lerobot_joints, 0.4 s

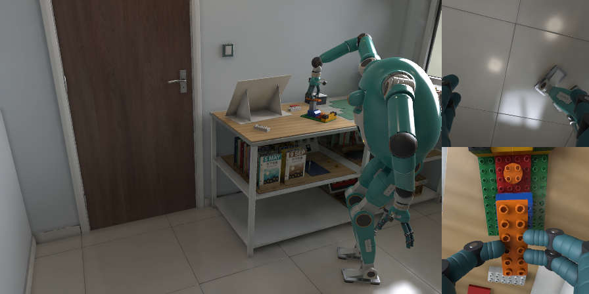R joints 70 120 -75 119 103 -63 -37, 319 -500 908, 0 -2 -100, 61 80 -1, 18, tips 0 -20 130, 12 16 131, -12 16 130. L joints 25 71 -111 107 -21 -38 -107, -8 395 521, 0 -1 -100, 67 -75 1, 126, tips 0 75 145, 12 -74 147, -12 -74 147. Torso joints 448. Base. Camera 538 1809 1480, 16 -91 -38, -99 -17 0
{"right_j1.pos": 69.6, "right_j2.pos": 120.0, "right_j3.pos": -74.7, "right_j4.pos": 118.5, "right_j5.pos": 103.0, "right_j6.pos": -63.2, "right_j7.pos": -37.0, "right_grip.pos": 15, "right_thumb_x.pos": 0.0, "right_thumb_y.pos": -19.5, "right_thumb_z.pos": 129.8, "right_index_x.pos": 11.5, "right_index_y.pos": 16.1, "right_index_z.pos": 130.7, "right_middle_x.pos": -11.5, "right_middle_y.pos": 15.9, "right_middle_z.pos": 130.4, "left_j1.pos": 25.1, "left_j2.pos": 70.7, "left_j3.pos": -111.3, "left_j4.pos": 106.5, "left_j5.pos": -21.3, "left_j6.pos": -38.3, "left_j7.pos": -106.8, "left_grip.pos": 100, "left_thumb_x.pos": 0.0, "left_thumb_y.pos": 75.1, "left_thumb_z.pos": 145.5, "left_index_x.pos": 11.5, "left_index_y.pos": -74.0, "left_index_z.pos": 146.6, "left_middle_x.pos": -11.5, "left_middle_y.pos": -74.0, "left_middle_z.pos": 146.6, "t1.pos": 447.7, "forward.pos": 0.0, "left.pos": 0.0, "turn_left.pos": 0.0}

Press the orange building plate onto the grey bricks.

{"right_j1.pos": 68.9, "right_j2.pos": 119.3, "right_j3.pos": -75.3, "right_j4.pos": 118.4, "right_j5.pos": 102.3, "right_j6.pos": -61.9, "right_j7.pos": -36.7, "right_grip.pos": 3, "right_thumb_x.pos": 0.0, "right_thumb_y.pos": -15.6, "right_thumb_z.pos": 127.8, "right_index_x.pos": 11.5, "right_index_y.pos": 13.6, "right_index_z.pos": 129.2, "right_middle_x.pos": -11.5, "right_middle_y.pos": 13.5, "right_middle_z.pos": 129.2, "left_j1.pos": 25.1, "left_j2.pos": 70.7, "left_j3.pos": -111.3, "left_j4.pos": 106.5, "left_j5.pos": -21.3, "left_j6.pos": -38.3, "left_j7.pos": -106.8, "left_grip.pos": 100, "left_thumb_x.pos": 0.0, "left_thumb_y.pos": 75.1, "left_thumb_z.pos": 145.4, "left_index_x.pos": 11.5, "left_index_y.pos": -74.0, "left_index_z.pos": 146.6, "left_middle_x.pos": -11.5, "left_middle_y.pos": -74.0, "left_middle_z.pos": 146.6, "t1.pos": 447.7, "forward.pos": 0.2, "left.pos": 0.2, "turn_left.pos": 0.0}
